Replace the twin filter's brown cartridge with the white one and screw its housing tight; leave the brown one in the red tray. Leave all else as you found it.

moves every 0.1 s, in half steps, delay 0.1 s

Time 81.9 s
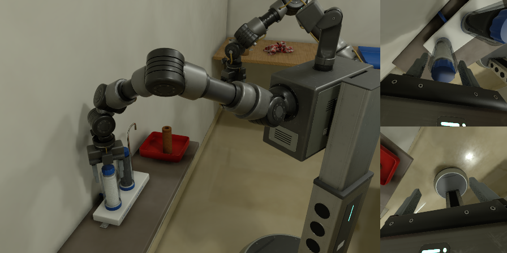C529 R547655602500600500579500562110e603551609 L431673474500600500585500553069e482573451

L500500500500376500500
L500500500500376500500
L502500500500376500500
L500500500500394500460
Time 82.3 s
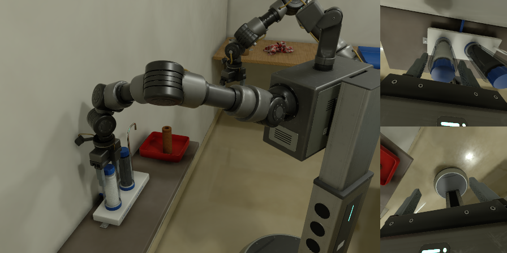C529 R547655602500600500579500562110e603551609 L431673474500600500526500597069e482577447

L500500500500472500460e500502500
L500500500500558500460
L502498500500610500460
L502498502500622500490
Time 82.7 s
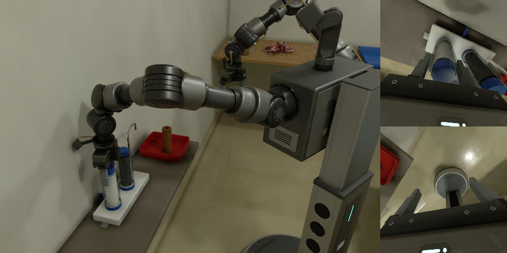C529 R547655602500600500579500562110e603551609 L431674473500600500531500595058e482577447

L502498502500624500490
L502498502500624500490e503466530
L502498502500622500500
L502496502500622500500
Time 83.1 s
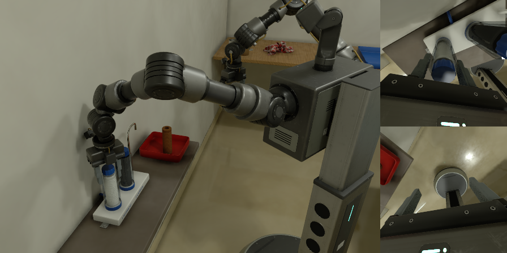C529 R547655602500600500579500562110e603551609 L431674473500600500591500540058e482571452

L502496502500624500500
L500500500500472500500
hold
hold
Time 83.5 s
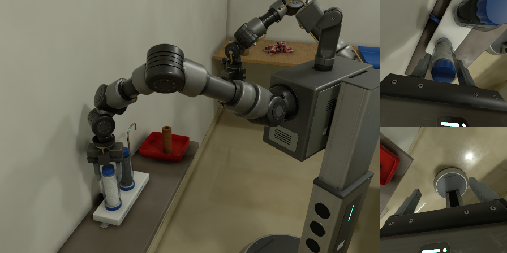C529 R547655602500600500579500562110e603551609 L431674474500600500598500520057e483570454

hold
hold
L500500498500518500500e501492508
L500500496500538500500
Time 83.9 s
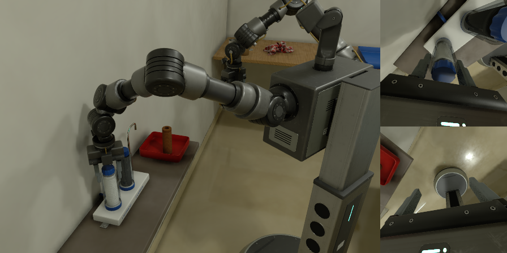C529 R547655602500600500579500562110e603551609 L431674474500600500596500529057e482571453

L500500496500552500500
L500500496500556500500
L500500496500556500500
L500500496500552500500
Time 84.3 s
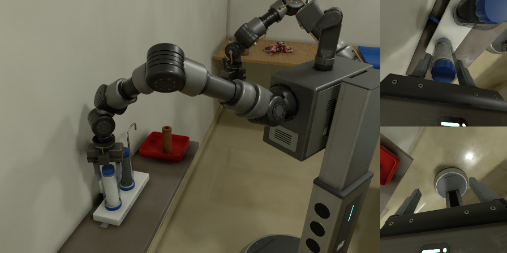C529 R547655602500600500579500562110e603551609 L431674474500600500600500498057e483569455

L500500496500536500500
hold
L500500498
hold
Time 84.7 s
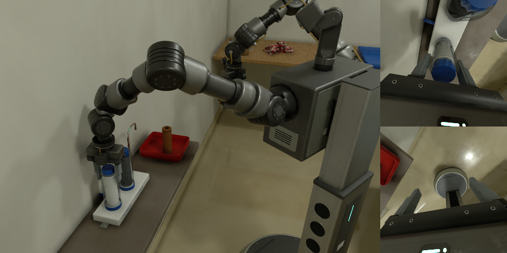C529 R547655602500600500579500562110e603551609 L431674473500600501598500482058e483568456

hold
L500500498500508500517
hold
hold
hold
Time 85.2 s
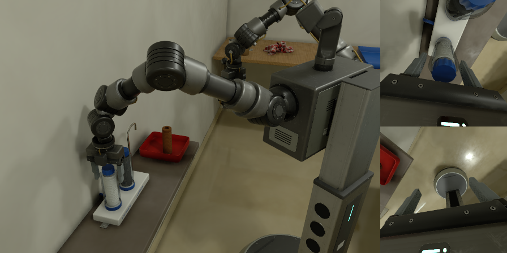C529 R547655602500600500579500562110e603551609 L431674473500600501598500479075e483568456

L502494502
L502484502
L500466500
L500444500
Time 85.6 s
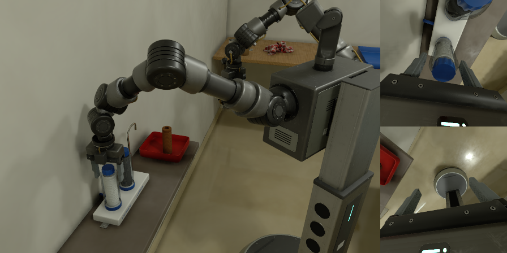C529 R547655602500600500579500562110e603551609 L431672473500600501598500478075e483567456

L502432496
L509430493
L520438476
L537444453e549456475
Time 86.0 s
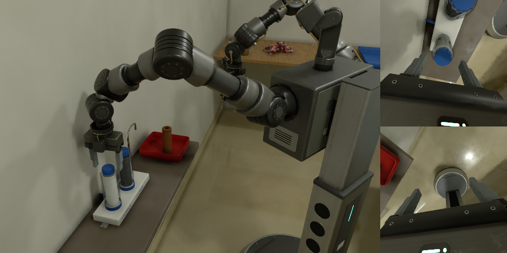C529 R547655602500600500579500562110e603551609 L432658471500600501598500478075e490559456

L553452433e560456462
L560458423
L560466425
L555472433
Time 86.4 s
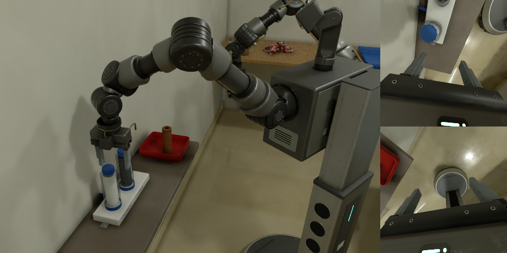C529 R547655602500600500579500562110e603551609 L443649458500600501598501478075e502551447

L543480448
L528486465
L514492481e515498485
L507496493e505502490
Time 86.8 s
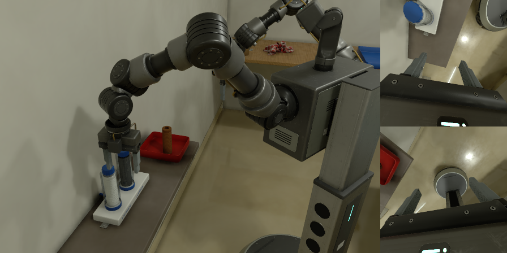C529 R547655602500600500579500562110e603551609 L449646450500600501598500478075e509549443

hold
hold
hold
hold
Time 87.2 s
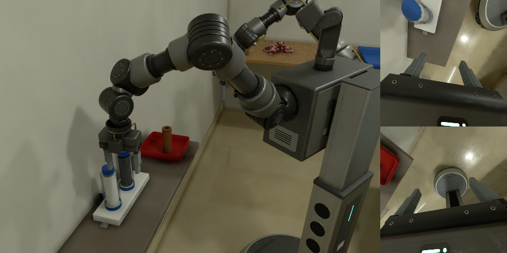C529 R547655602500600500579500562110e603551609 L450646449500600501598500478075e510549441

L500500500
hold
hold
hold
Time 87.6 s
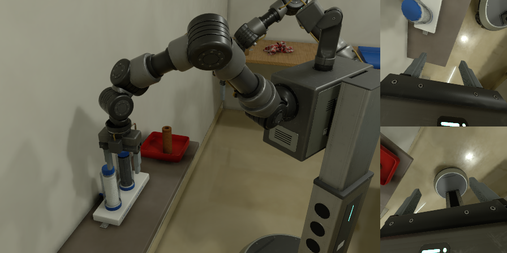C529 R547655602500600500579500562110e603551609 L450646449500600501598500478075e509549442

hold
hold
hold
hold
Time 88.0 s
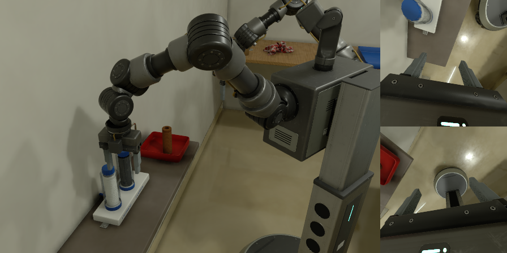C529 R547655602500600500579500562110e603551609 L450646449500600501598500478075e509549442

done
